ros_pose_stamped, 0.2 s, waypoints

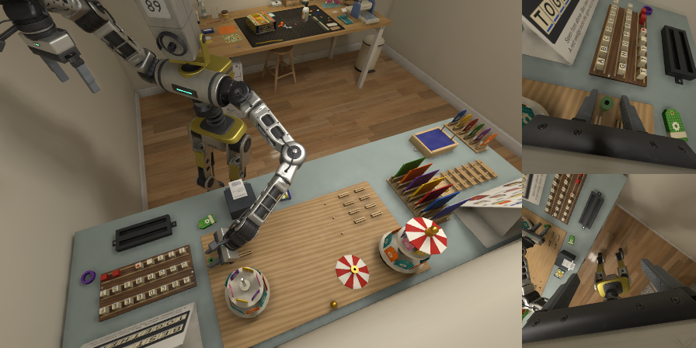R 397 -67 565, 0 0 -100, 0 -100 0, 110. L 559 340 72, 51 -49 -71, -70 -71 0, 40. Base. Camera 682 620 921, -51 -27 -82, -44 90 -2
right_pose: {position: {x: 0.3974, y: -0.0668, z: 0.5655}, orientation: {x: -1.000, y: 0.001, z: -0.001, w: 0.001}}
right_gripper: {position: 0.1100}
left_pose: {position: {x: 0.5589, y: 0.3398, z: 0.0722}, orientation: {x: 0.855, y: -0.349, z: 0.355, w: 0.143}}
left_gripper: {position: 0.0399}
base: {forward: 0.0000, left: 0.0000, turn_left: 0.000}

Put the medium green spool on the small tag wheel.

right_pose: {position: {x: 0.3975, y: -0.0667, z: 0.5655}, orientation: {x: -1.000, y: 0.001, z: -0.001, w: 0.001}}
left_pose: {position: {x: 0.5589, y: 0.3399, z: 0.0577}, orientation: {x: 0.855, y: -0.349, z: 0.355, w: 0.143}}
